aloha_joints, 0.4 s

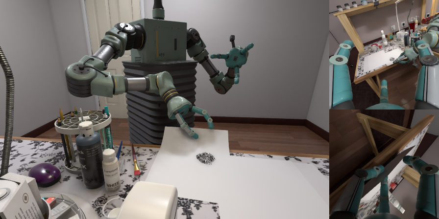R joints 54 49 -86 129 35 -93 120, 509 -198 32, 76 4 -65, 65 -11 76, 33, tips 0 -9 147, 49 28 147, -8 5 147. L joints 22 28 -13 132 -124 64 -108, 460 52 257, 45 -89 -7, -85 -46 25, 142, tips 0 82 147, 71 -41 147, -71 -41 147. Torso joints 307. Camera 878 -599 302, -76 56 -32, 60 80 -2
[0.387, 0.493, -0.226, 2.302, -2.161, 1.120, -1.889, 1.00, 0.000, 0.082, 0.147, 0.071, -0.041, 0.147, -0.071, -0.041, 0.147, 0.936, 0.859, -1.494, 2.251, 0.617, -1.629, 2.092, 0.23, 0.000, -0.009, 0.147, 0.049, 0.028, 0.147, -0.008, 0.005, 0.147, 0.307]

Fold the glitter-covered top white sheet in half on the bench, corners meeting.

[0.388, 0.493, -0.226, 2.302, -2.162, 1.120, -1.889, 1.00, 0.000, 0.082, 0.147, 0.071, -0.041, 0.147, -0.071, -0.041, 0.147, 0.939, 0.859, -1.488, 2.258, 0.636, -1.629, 2.096, 0.23, 0.000, -0.009, 0.146, 0.049, 0.028, 0.146, -0.008, 0.005, 0.147, 0.307]
